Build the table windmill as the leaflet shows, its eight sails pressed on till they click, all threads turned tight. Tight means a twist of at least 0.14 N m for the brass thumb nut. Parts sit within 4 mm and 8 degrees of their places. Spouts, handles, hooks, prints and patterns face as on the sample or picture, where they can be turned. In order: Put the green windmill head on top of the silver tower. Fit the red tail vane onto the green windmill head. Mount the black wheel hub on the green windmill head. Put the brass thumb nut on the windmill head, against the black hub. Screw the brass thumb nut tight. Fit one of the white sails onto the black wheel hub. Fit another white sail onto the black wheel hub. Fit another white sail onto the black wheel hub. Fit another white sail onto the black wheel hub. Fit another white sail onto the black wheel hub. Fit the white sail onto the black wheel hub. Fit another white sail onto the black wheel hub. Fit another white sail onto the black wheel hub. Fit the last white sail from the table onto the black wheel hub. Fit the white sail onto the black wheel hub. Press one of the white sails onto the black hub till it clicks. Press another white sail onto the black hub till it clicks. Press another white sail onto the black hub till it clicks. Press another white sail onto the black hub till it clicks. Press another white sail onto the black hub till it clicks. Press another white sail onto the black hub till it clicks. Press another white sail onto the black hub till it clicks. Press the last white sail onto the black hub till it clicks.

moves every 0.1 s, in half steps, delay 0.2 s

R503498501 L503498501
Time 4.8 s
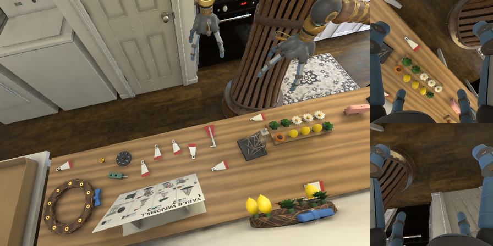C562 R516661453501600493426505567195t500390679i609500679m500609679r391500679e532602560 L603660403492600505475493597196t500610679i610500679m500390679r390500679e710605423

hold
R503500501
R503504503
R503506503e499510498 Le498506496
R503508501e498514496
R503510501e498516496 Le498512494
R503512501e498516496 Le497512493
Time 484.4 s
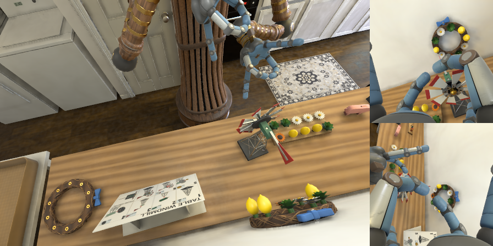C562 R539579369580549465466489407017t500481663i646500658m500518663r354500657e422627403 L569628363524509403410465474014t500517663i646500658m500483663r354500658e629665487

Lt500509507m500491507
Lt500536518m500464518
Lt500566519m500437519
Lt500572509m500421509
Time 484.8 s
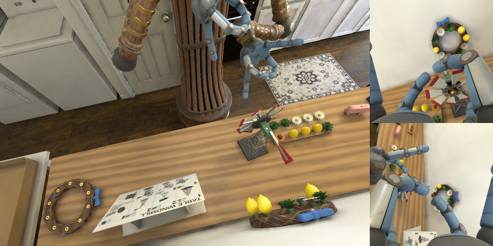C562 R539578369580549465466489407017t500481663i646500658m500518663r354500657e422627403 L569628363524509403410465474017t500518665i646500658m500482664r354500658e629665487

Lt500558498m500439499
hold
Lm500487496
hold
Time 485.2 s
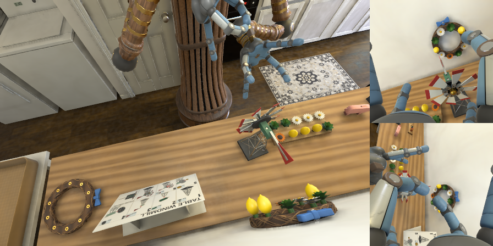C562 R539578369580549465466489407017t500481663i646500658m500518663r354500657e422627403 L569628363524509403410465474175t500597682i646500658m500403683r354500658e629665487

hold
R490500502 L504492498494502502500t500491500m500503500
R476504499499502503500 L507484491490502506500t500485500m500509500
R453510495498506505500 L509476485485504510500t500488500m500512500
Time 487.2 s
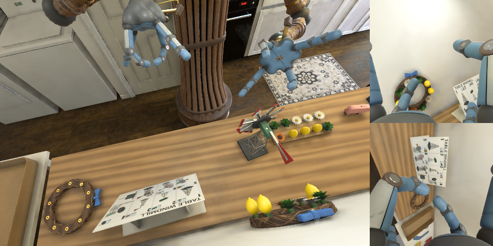C562 R463597354504577436440450437017t500481663i646500658m500518663r354500657e370583428 L565603346465467413434443549103t500568679i646500658m500446679r354500658e649654490

R469506498 L487524499511530480500t500488500m500512500
R487500501 L491528499515528479500t500487500m500512500
L494532500516526476500t500487500m500512500
L499534503515522474500t500487500m500506500
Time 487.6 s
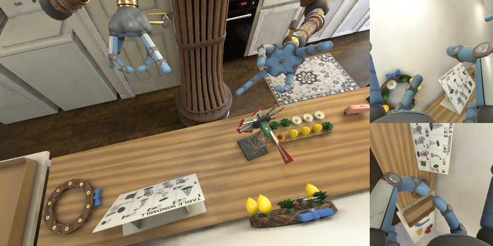C562 R451600352494576436440446441017t500481663i646500658m500518663r354500657e365582435 L560608346441478422441446560073t500552679i646500658m500460679r354500658e662638484

L502536504515520472500t500487500m500506500
L507536501514520471500m500501500
L511536500515518468500t500498498i499500501m500507497r501500501
L513536501515516468500t500498500i500500499m500501500r499500500
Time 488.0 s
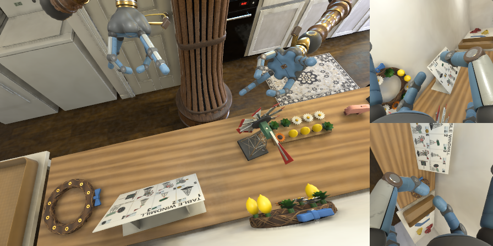C562 R451600352494576436440446441017t500481663i646500658m500518663r354500657e365583436 L558617346426499432442450564046t500536679i646500658m500470679r354500658e675615476

L518534501512514467500t500498499i500500499m500502499e512388456
L522532502512514465500t500494499i499500501m500504498r502500502
L525530503512514465500t500492497i497500503m500510496r506500506
L527526504510514466500t500493497i494500505m500510496r510500508
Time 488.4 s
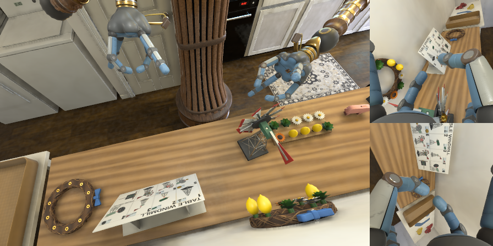C562 R450600352494576436440446441017t500481663i646500658m500518663r354500657e365583436 L561626346421524443439457567038t500531679i643500660m500473678r354500657e680590467

L529522503507512465500t500502502i504500496m500495503r497500497
L531520502507512465500t500504503r494500495
L531516502507514465500i505500496
L533510502505516465500i505500496
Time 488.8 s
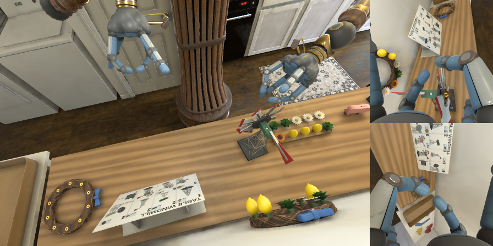C562 R451600352494576436440446441017t500481663i646500658m500518663r354500657e365583436 L567633346425547453436469570024t500524676i639500663m500481675r361500663e679567460

L534504504505516465500i505500496e468422468
L533502506504516466500e463422467
L532496504504518466500
L530496505504520466500
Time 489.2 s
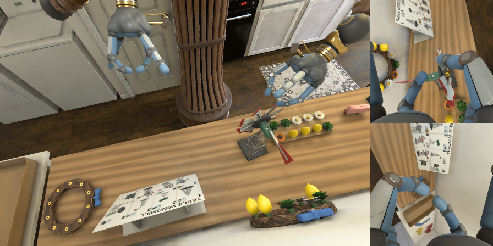C562 R450600352494576436440446441017t500481663i646500658m500518663r354500657e365583436 L575637347435567464438482577036t500528679i644500659m500473679r354500658e674549453

L528492506502522469500
L526492507503522471500
L525492507503524471500e478488479
L518494508502526473500
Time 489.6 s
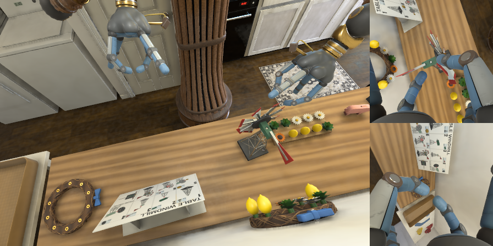C562 R450600352494576436440446441017t500481663i646500658m500518663r354500657e365582436 L582637348449582474448495585036t500528679i646500657m500473679r354500658e667536449

L513502506504524477500
L503524501502516484500
L491544499501510491500
L491542499
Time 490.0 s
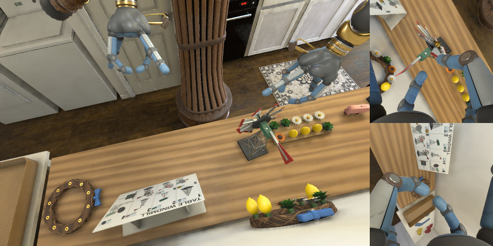C562 R450600352494576436440446441017t500481663i646500658m500518663r354500657e365583436 L587636349462591484464502593036t500528679i646500657m500473679r354500658e662533445

L493528499
L496514502
hold
hold
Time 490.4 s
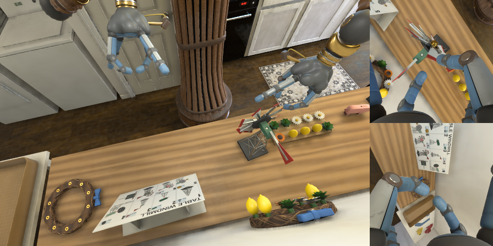C562 R450600352494577436440446441017t500481663i646500658m500518663r354500657e365583436 L585645348465593486469503595036t500528679i646500657m500473679r354500658e660537440

hold
hold
hold
R505498502 L502498504
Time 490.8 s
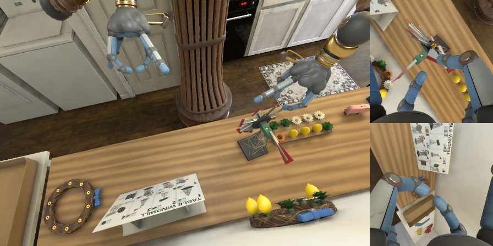C562 R450600352494576436440446441017t500481663i646500658m500518663r354500657e365583436 L584645348465593486468503595036t500528679i646500657m500473679r354500658e660537440

hold
hold
R503498503
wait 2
L496514500e490508487
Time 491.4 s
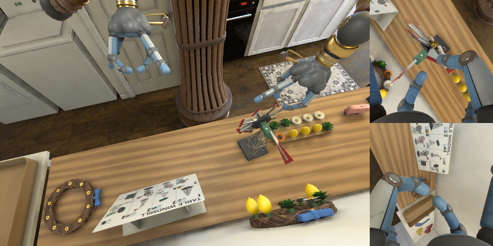C562 R451600352494576436440446441017t500481663i646500658m500518663r354500657e365582435 L584645348465593486468503595036t500528679i646500657m500473679r354500658e660537440

L490530497
L481550497502500499500
L478566494
L473572492e473546461
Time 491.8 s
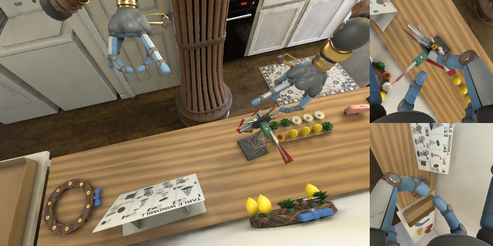C562 R451600352494576436440446441017t500481663i646500658m500518663r354500657e365582435 L583650347465593486468503595036t500528679i646500657m500473679r354500658e659538438

L475568493e472542464
L481552495e481536475
L488534498e486528482
L496518502
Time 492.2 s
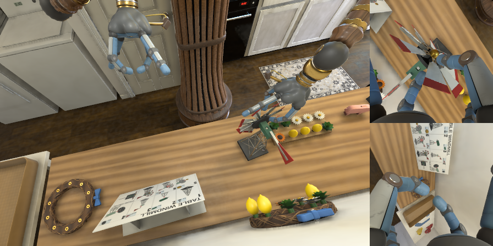C562 R451600352494577436440446441017t500481663i646500658m500518663r354500657e365582435 L577665345466593487469502595036t500528679i646500657m500473679r354500658e654547431

hold
hold
hold
L502496504t500497500m500503500
L502496504498500501500t500491500m500509500
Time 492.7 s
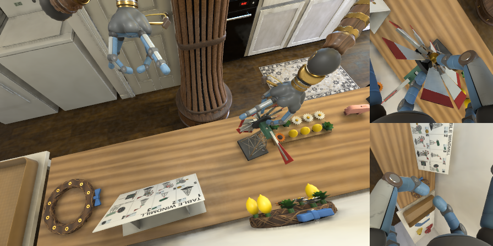C562 R451600352494576436440446441017t500481663i646500658m500518663r354500657e365582435 L576669345466593486468502595036t500528679i646500657m500473679r354500658e652550429

L502496504t500488500m500513500
Lt500495500m500504499
Lt500489494i497500503m500518490r502500502
Lt500477483i494500505m500536473r505500504
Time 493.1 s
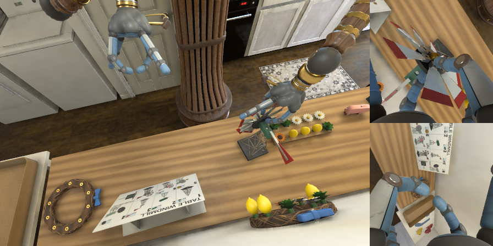C562 R451600352494576436440446441017t500481663i646500658m500518663r354500657e365582435 L576668345465593486468503595019t500519679i646500657m500480680r354500658e653550429

Lt500466472i493500506m500550455r508500507
Lt500463468i492500506m500554446r508500507
Lt500465470i492500506r508500506
Lt500466471i492500506r508500506
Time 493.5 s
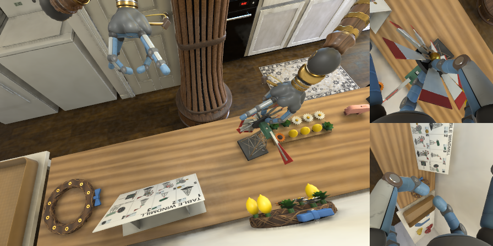C562 R451600352494577436440446441017t500481663i646500658m500518663r354500657e365582435 L576669345465593486468503595012t500514676i640500662m500483678r360500663e653550429

Li492500505r508500505
Li492500505r508500505
Lt500466472i492500505
Li492500505r507500504
